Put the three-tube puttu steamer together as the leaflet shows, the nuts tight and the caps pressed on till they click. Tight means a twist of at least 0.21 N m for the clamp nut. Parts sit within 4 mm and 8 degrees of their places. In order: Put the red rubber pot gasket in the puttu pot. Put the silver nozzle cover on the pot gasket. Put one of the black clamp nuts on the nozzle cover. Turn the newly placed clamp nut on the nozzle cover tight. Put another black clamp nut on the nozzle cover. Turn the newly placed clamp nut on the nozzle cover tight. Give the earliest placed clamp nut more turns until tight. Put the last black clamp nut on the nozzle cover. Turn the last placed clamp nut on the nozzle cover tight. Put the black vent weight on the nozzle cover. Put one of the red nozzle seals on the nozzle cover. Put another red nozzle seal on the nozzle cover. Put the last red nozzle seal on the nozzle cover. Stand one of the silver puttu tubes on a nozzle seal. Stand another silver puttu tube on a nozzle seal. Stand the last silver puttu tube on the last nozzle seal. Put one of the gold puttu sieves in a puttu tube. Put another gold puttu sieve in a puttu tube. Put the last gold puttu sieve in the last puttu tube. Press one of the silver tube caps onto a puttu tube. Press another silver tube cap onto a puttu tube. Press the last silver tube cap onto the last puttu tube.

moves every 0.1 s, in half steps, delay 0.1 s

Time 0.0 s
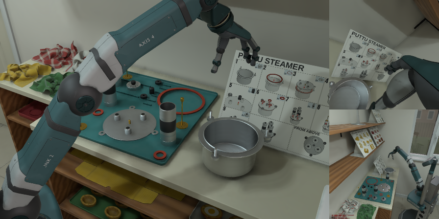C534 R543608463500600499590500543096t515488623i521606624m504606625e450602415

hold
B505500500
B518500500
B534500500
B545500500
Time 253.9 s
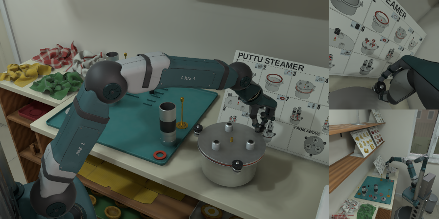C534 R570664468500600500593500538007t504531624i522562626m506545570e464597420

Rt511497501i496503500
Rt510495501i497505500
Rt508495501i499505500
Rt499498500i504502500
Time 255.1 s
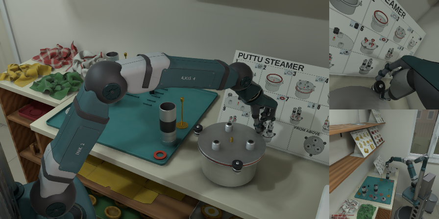C534 R571664467500600500593500537003t501533625i530559625m506545570e464597420

Rt513511498i493487495
Rt513512497i493486494
Rt514513496i493486494
Rt514514495i493486494
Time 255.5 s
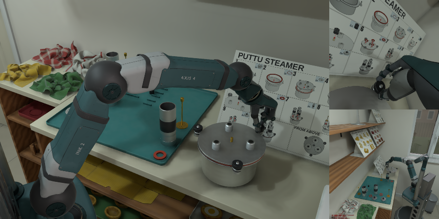C534 R571664467500600500593500538006t504532625i526560626m506545570e464597420

Rt515515495i494486494
hold
Rt515516495i497485494
Rt510498501i496502500
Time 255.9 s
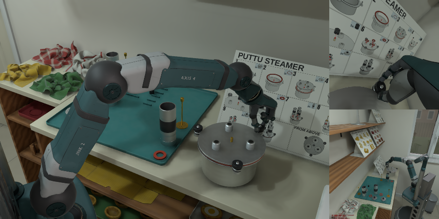C534 R570664468500600500593500538009t505530624i519563626m506545570e464597420

Rt510496501i497504500
Rt508495500i498505500
Rt502497499i502503499
Rt493500500i508500500
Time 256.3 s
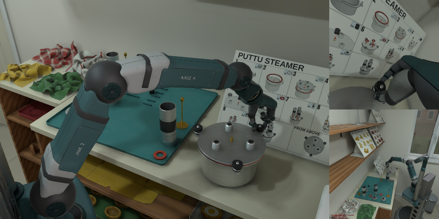C534 R570664467500600500593500538016t514525625i515568626m506545570e464597420

Rt487504500i513496500
Rt485507500i513493500
Rt491508500i507492500
Rt501511499i499490498
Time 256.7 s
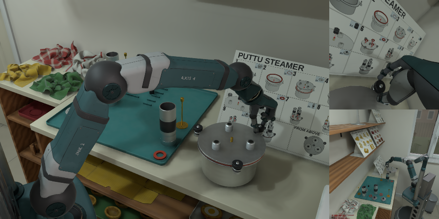C534 R571664467500600500593500537013t502527624i528565626m506545570e464597420

Rt510515499i493485496
Rt513516497i492483494
Rt514510499i493487496
Rt514510498i493487495
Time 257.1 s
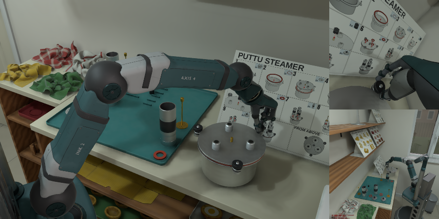C534 R571664467500600500593500537003t501534625i529559626m506545570e464597420

Rt514511497i493487494
Rt514512497i493486494
Rt514513496i493486494
Rt515514495i494486494
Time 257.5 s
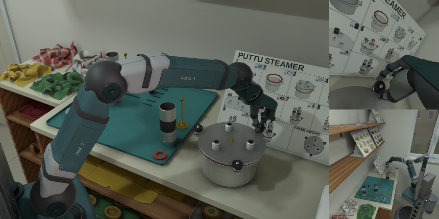C534 R571664467500600500593500538006t504531624i526561626m506545570e464597420

Rt515515495i495485494
Ri496485494
hold
Rt509497501i496503500
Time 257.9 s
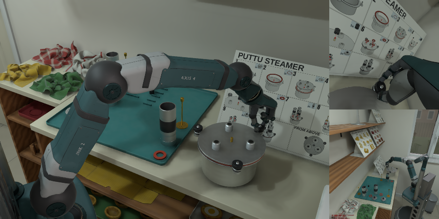C534 R570664468500600500593500538009t506529624i520563625m506545570e464597420

Rt510495501i498506500
Rt507495500i499505500
Rt497498500i505502500
Rt489502500i511498500
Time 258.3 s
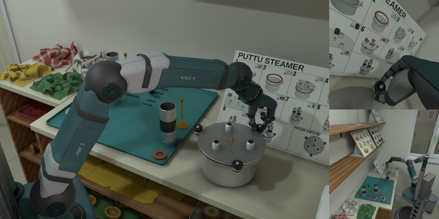C534 R570664467500600500593500538017t515524624i515568625m506545570e464597420

Rt485506500i514494500
Rt489508500i511492500
Rt497510500i503491499
Rt507514499i495487497
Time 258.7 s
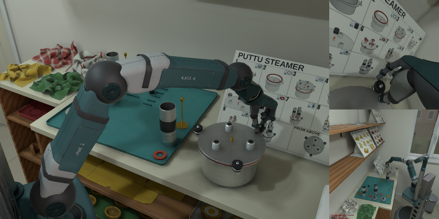C534 R571664467500600500593500537011t500528625i530564626m506545570e464597420

Rt512516498i491484495
Rt515510499i493487496
Rt514510498i493487495
Rt514511498
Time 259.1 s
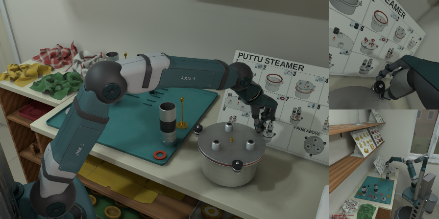C534 R571664467500600500593500537004t502533625i528560626m506545570e464597420

Rt514512497i493486494
Rt514513496i493486494
Rt514514495
Rt515515495i495485494
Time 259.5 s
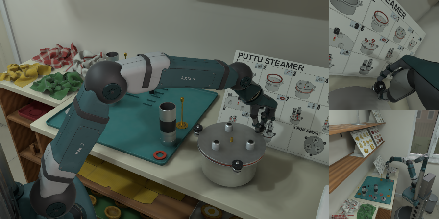C534 R571664467500600500593500538007t504531625i525561626m506545570e464597420

Ri496485494
hold
Rt509498500i495502499
Rt509495501i496505500
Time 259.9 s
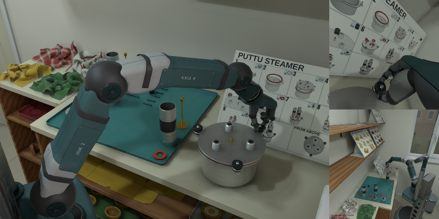C534 R570664468500600500593500538009t506529624i518563626m506545570e464597420

Rt508495500i498505500
Rt500498500i503502500
Rt491501500i509499500
Rt486505500i514496500
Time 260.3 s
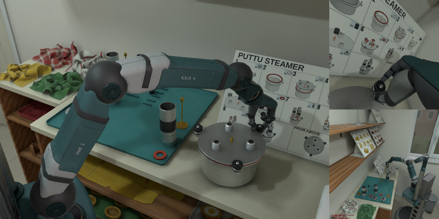C534 R571664467500600500593500538018t514524624i516568626m506545570e464597420

Rt486507500i513493500
Rt493508499i506492499
Rt504512499i498489498
Rt511515498i492485495
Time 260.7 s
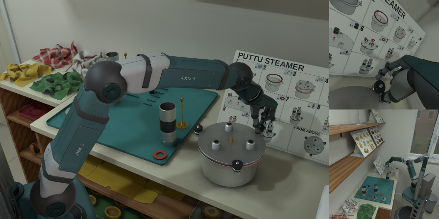C534 R571664467500600500593500537010t499529625i531563626m506545570e464597420

Rt512515498i491484495
Rt514510499i493487496
hold
Rt514511498i494487495
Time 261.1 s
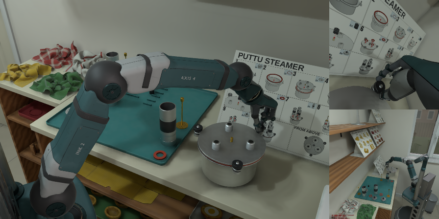C534 R571663467500600500593500537004t502533625i528560626m506545570e464597420

Rt514512497i493486494
Rt514513496i493486494
Ri494486494
Rt514514496i495486494
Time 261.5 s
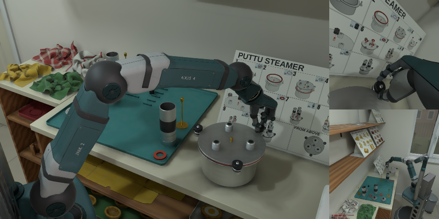C534 R571664467500600500593500538007t504531625i525561626m506545570e464597420

Rt514515496i496486494
hold
Rt505496500i498504500
Rt504494500i499506500
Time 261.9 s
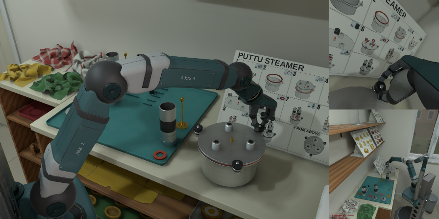C534 R570664467500600500593500538009t506530624i521562625m506545570e464597420

Rt502495500i501505500
Rt496499500i505501500
Rt491503500i509497500
Rt490506500i510494500
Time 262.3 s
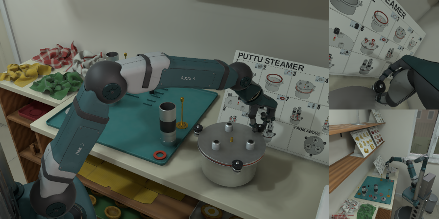C534 R570664467500600500593500538017t509525624i520568625m506545570e464597420

Rt494507500i507493500
Rt501510500i500491499
Rt509514499i494486496
Rt512515498i491484495
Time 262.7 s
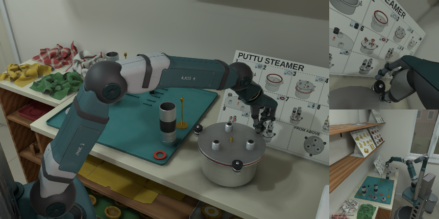C534 R571664467500600500593500537005t499532624i531560626m506545570e464597420

Rt514510499i492487495
Rt514510499
Ri494487495
hold
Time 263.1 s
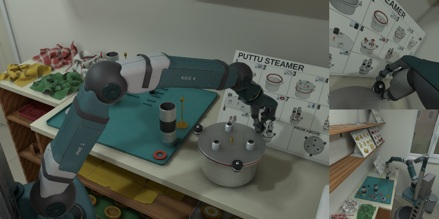C534 R571664467500600500593500538005t503532625i528560626m506545570e464597420

Rt513512498
Rt513512497i495487495
Ri494487495
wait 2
Rt508514497
Rt503506499i500495498
Rt499497500i503503499
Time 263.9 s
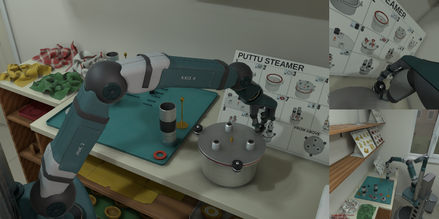C534 R570664467500600500593500538007t504531624i524561626m506545570e464597420

Rt499496500i502504499
Rt503495500i498505500
Rt507495500i493505500
Rt510496500i490504500
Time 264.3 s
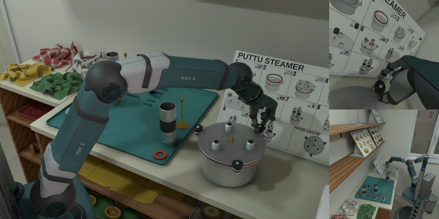C534 R571664467500600500593500538012t503527624i526565625m506545570e464597420

Rt501500500i499500500
Rt500501500i500500501m500500501
Rt504499500i497501500m500499504
Ri495502500m500499504
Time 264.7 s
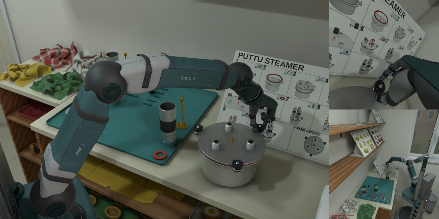C534 R571664467500600500593500537016t509525624i520568626m506545570e464597420

Rt505497500i497503500
R500502500t502498500i499502500
R500504500i499501500
R500504500
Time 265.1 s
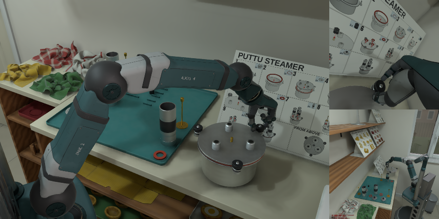C534 R571664467500600500593500537020t515522624i516571626m506544574e464597420

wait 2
Rt500501500i500498500
Rt500505500i500494500
Ri500494500
Rt500505500i500494500
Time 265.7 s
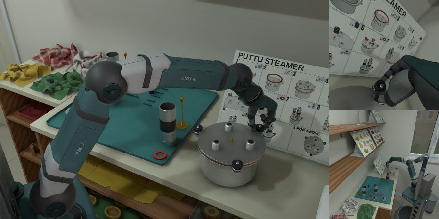C534 R571664467500600500593500538017t515524624i515569626m506544574e464597420

Rt500501500i500497499
Rt500507498i501491497m500500499
Rt501513497i502486496m500500497
Rt501516495i502484495
Rt501515496m500500497
Rt501515496i503484495m500500497
Rm500500497
Rm500500497
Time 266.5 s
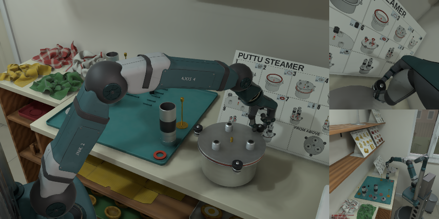C534 R571664467500600500593500537012t516527624i515565625m506544570e464597420

hold
Rt500515496i502484495m500500497
hold
Rm500500497
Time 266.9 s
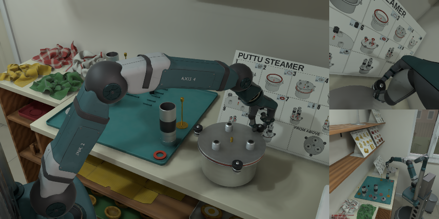C534 R571664467500600500593500537012t516527624i516565625m506544566e464597420

hold
hold
Rm500501499
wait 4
Rt501514496i502487496m500500501
Rt500500499i500500499m500500502
Rt499495500i500505500m500500503
Rt495496500i505504500
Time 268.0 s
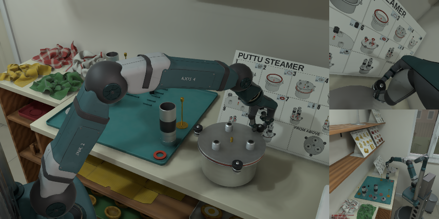C534 R571664467500600500593500537014t516527624i515566625m507545564e464597420

Rt489500500i511500500m500500502
Rt485505500i515495500m500500502
Rt487507500i513493500
Rt495509500i505491499m500500502
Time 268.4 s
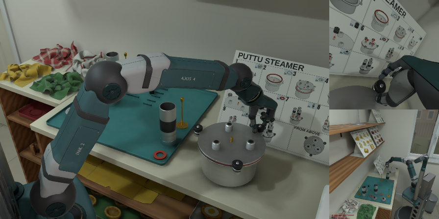C534 R571664467500600500593500538018t508524624i524568625m507545566e464597420

Rt505513500i496488498
Rt512516498i491484495
Rt514511499i492487496
Ri493488496
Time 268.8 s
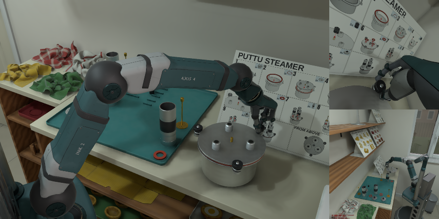C534 R571664467500600500593500538003t501533624i531559625m507545569e464597420

Rt514510498i493488495m500500501
Rt514511497i492488495
Rt514512496i492488494
Rt514514495i492487494
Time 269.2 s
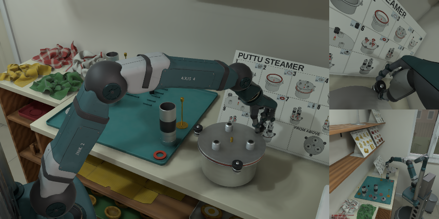C534 R570664467500600500593500538006t504531625i527560625m507545569e464597420

Rt515515495i494486494
Ri495486495
Rt514516495
Rt511498500i496502500
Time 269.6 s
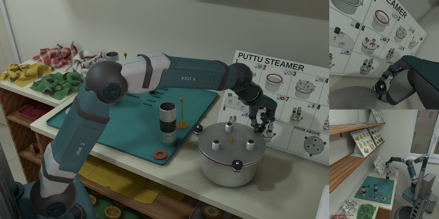C534 R570664468500600500593500538009t507529624i519563625m507545569e464597420

Rt511496500i497505500
Rt509495500i497506500
Rt500497500i500503500
Rt491499500i508501500
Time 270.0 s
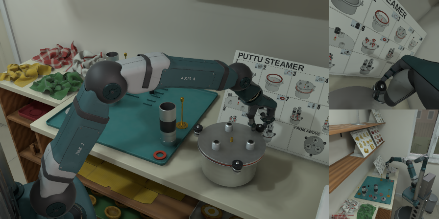C534 R570664467500600500593500538017t517525624i515568625m507545570e464597420

Rt485503500i515496500
Rt484507500i516493500
Rt490509500i509492499
Rt501512500i500489498
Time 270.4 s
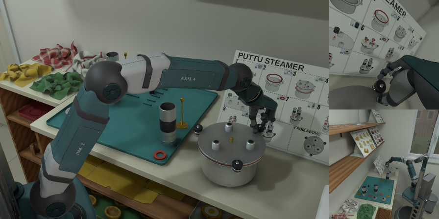C534 R571664467500600500593500537014t503526624i529566626m507545570e464597420

Rt510515499i493485496
Rt512515498i491484495
Rt514510499i492488496
Rt514510498
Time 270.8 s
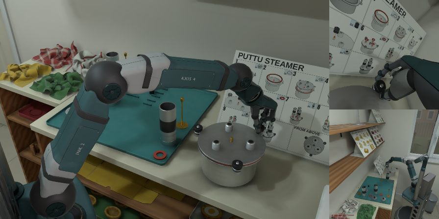C534 R571664467500600500593500537003t501533625i530558625m507545570e464597420

Rt514511497i492488495
Rt514512496i492488494
Rt514513496i492488494
Rt515514495i493487494
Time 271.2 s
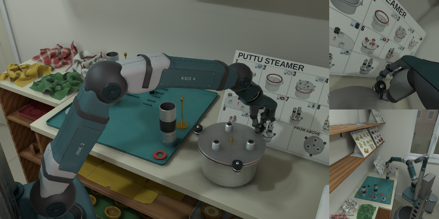C534 R571664467500600500593500538007t504531624i526561625m507545570e464597420

Rt515515495
Rt515516495i497485495
hold
Rt510512497i499489497
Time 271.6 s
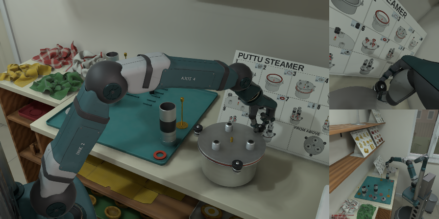C534 R570664468500600500593500538010t507529624i518563625m507545570e464597420

Rt510502499i498498499
Rt510494501i497506500
hold
hold
Rt500498500
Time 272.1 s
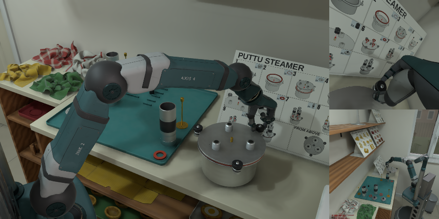C534 R570664467500600500593500538017t517524624i515568625m507545570e464597420

Ri501501500
Rt500501500i501500500
Rt499500500i500501500m500500502
Rt498500500
Rt498500500m500500502
Rt499499500i500501500m500500502
hold
R497492503
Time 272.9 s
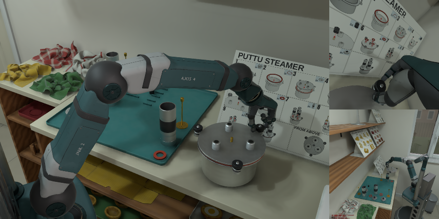C534 R571664467500600500593500537020t515522624i515571626m507545572e464597420

R491470511500498500500m500499501
R478460527500494500500
R454472554500488500500m500499501
R436488575500482500500
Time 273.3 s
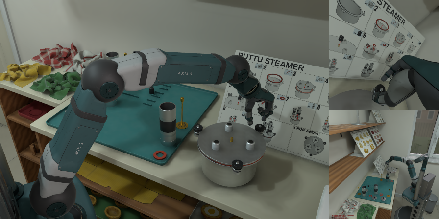C534 R567659471500600500592500540020t515522624i515571626m507544574e463596420

R425498587500480500500
R423500589500480500500
R423502591501480502500
R423502591501478502500
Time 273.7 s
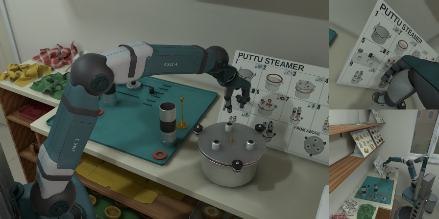C534 R554658486500600500586500551020t515522624i515571626m507543574e456593423

R423504591500478500500
R422506593500478500500
R420510591501478502500
R420514591501480502500
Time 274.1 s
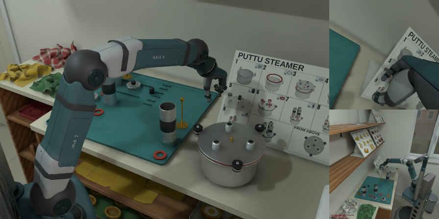C534 R537659507501600500575500566020t515522624i515571626m507543574e452593427

R422516590501480502500
R422518590500478500500
R422520590500478500500
R422522590500480500500
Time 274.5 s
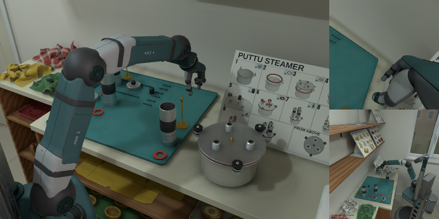C534 R523662522500600500566500575020t515522624i515571626m507543574e449594433

R422526590501480502500
R423528589501482502500
R424530586501482502500
R424532586502482499500
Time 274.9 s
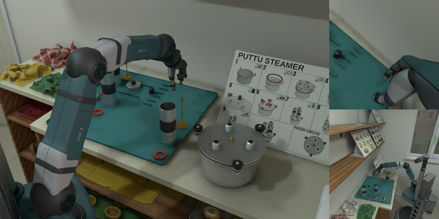C534 R506668543500600500553500585020t515522624i515571626m507543574e448598442

R424534586502482499500
R425534584500482500500
R427532583500484500500
R433530575503486500500
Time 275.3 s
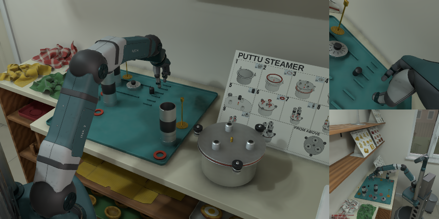C534 R493674558500600499542500591020t515522624i515571626m507543574e447604452

R447524560503490500500
R462516541503492500500
R480506520
hold
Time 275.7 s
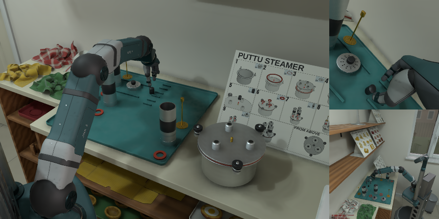C534 R481680572500600500534500594020t515522624i515571626m507543574e445611461

R499498498500500500500
hold
hold
R500518500
R500536500
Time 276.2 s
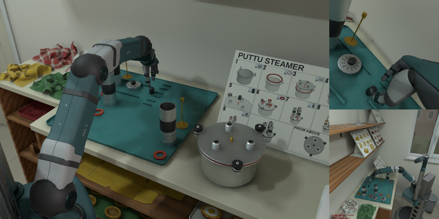C534 R481680572500600500534500594020t515522624i515571626m507543574e445611461

R501544502
R500538500
R500522500
hold
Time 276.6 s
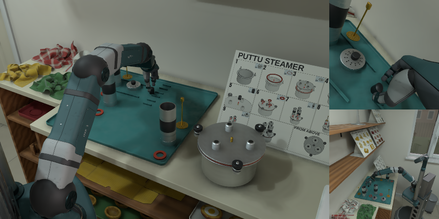C534 R481687572500600500534500594020t515522624i515571626m507543574e445613463

hold
hold
Rt500505500i500494500
hold
Rt500505500i500494500
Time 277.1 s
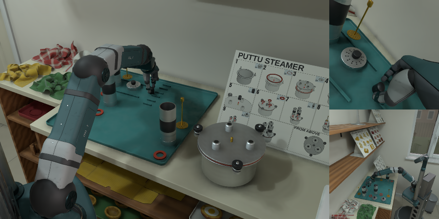C534 R481688572500600500534500594016t515524624i515569626m507543574e445613463

Rt500504500i500494500
Rt499504500i500494500
Rt500504500i501494500
Rt500501499i500497499
